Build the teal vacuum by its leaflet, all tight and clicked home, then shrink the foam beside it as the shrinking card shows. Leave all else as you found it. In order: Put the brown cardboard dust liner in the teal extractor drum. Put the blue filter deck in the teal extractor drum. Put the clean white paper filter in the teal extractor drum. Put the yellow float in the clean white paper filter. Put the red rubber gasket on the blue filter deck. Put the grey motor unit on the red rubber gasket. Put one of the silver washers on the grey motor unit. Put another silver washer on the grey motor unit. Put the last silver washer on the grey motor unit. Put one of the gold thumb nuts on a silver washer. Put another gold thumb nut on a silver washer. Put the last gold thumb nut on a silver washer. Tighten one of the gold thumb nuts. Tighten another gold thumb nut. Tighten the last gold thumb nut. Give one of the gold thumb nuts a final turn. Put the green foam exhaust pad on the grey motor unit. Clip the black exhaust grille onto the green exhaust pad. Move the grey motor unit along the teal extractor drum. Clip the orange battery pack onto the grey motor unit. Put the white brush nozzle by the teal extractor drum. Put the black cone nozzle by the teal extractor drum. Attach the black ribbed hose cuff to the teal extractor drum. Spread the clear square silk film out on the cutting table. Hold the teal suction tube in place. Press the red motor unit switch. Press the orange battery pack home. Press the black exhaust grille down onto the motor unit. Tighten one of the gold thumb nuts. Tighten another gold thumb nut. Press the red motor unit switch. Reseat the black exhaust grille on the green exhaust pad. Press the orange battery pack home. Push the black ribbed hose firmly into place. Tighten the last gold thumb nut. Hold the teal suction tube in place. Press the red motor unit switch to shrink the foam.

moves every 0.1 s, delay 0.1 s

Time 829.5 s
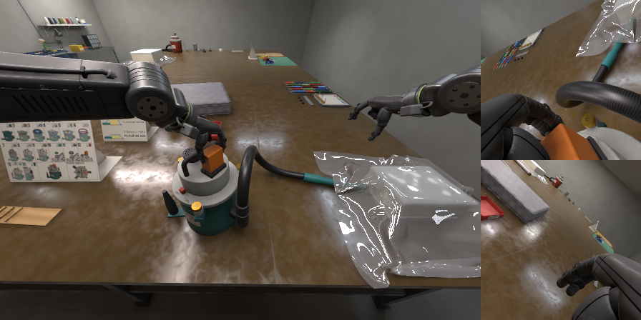C540 R586555351495597525481474595072t513497604i520581605m505581605r491534556l482533550e625544255 L481565333500600500438500422048t513492605i520431605m505431605r492465548l482465543e401512277 E500540

L500500498t500488499i500506500m500506499r500499500
L500501498t500501500i500499500m500499500r500501500
Lt500501500i500499500m500499500r500501500
Lt500501500i500498500m500498500
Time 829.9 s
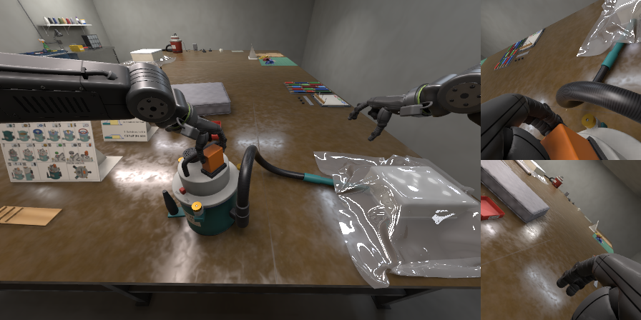C540 R586555351495597526481474595072t513497604i520581605m505581605r491534556l482533550e625544255 L481565333500600501438500422051t512494605i520430605m505430605r492465548l482465543e401512278 E500540

Lt500501500i500498500m500498500
L499500499t501505500i500494500m500494500r500500501l500500501
Lt501509499i500490500m500490500r500500503l500501503
Li500490500m500490500
L499499499t500504500i500495500m500495500r500501505l501502503
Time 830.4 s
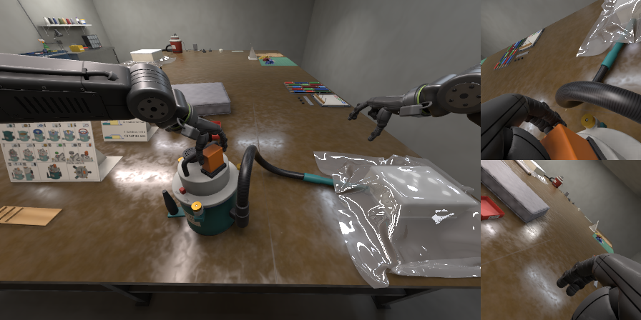C540 R586555351495597525481474595072t513497604i520581605m505581605r491534556l482533550e624544255 L481565333500600500438500422066t513501604i520421606m505422606r492466550l482466545e401512278 E500540

L499494498i499500500m500499500l501501503
L499487498i500502500m500501500r500500504l501501502
L499479499t500499500i500501500r500500502
L499474499l500500501
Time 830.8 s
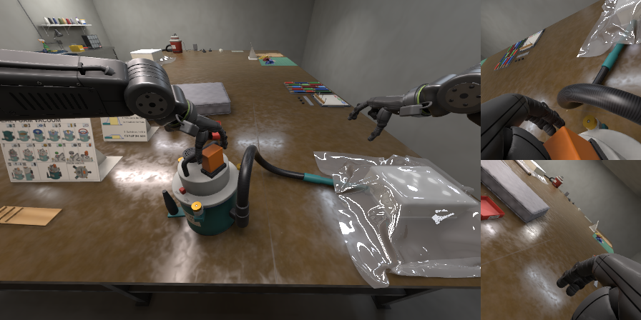C540 R586555351495597525481474595072t513497604i520581605m505581605r491534556l482533550e624544255 L481563333500600500438500422071t513503604i520420605m505419606r492466554l482468548e401512277 E500540

L499468499r500500501l500500501e503492495
L499466498l500500501e504491494
L499474498l500500501e504493496
L499486498
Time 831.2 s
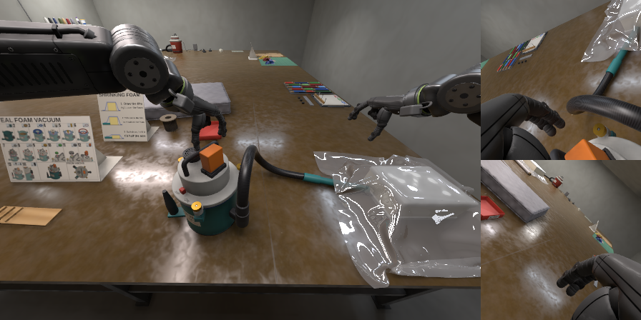C540 R586555351495597525481474595072t513497604i520581605m505581605r491534556l482533550e624544255 L481552333500600500438500422070t513502604i520420605m505419605r492466555l482468549e402509276 E500540

hold
hold
hold
hold
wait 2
